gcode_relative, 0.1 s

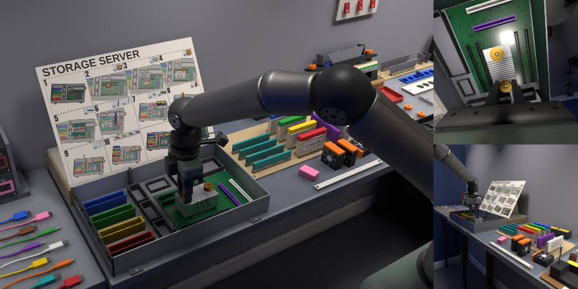R 537 362 63, 0 0 -100, -99 15 0, 25. Camera -227 790 825, 68 -46 -57, -53 -85 4

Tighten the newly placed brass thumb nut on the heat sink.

G91 G1 X0.0 Y0.0 Z0.0 A0.0 B0.0 C0.0 S13.1
